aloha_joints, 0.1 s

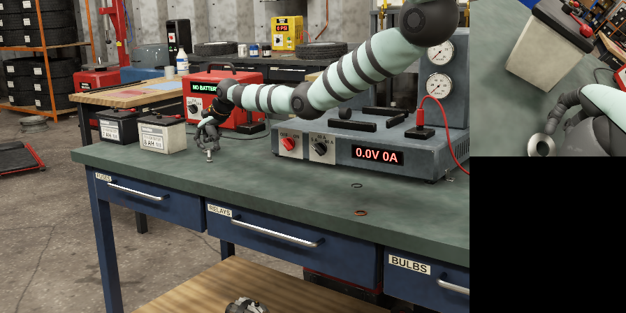R joints 7 52 44 5 -59 -1, 756 -96 7, 1 0 -100, 98 -20 1, 17, tips 15 23 108, 23 68 110, 5 43 66, -12 41 59, -27 38 53. Torso joints 270. Base. Camera -453 1091 475, 65 -71 -28, -75 -66 -6
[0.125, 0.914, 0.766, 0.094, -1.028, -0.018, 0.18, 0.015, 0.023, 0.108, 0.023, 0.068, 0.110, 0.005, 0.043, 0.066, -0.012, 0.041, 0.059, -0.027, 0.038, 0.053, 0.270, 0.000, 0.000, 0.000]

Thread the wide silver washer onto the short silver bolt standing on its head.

[0.125, 0.913, 0.761, 0.092, -1.022, -0.016, 0.02, 0.016, 0.026, 0.108, 0.023, 0.064, 0.108, 0.005, 0.044, 0.064, -0.011, 0.040, 0.059, -0.027, 0.038, 0.053, 0.296, 0.000, 0.000, 0.000]
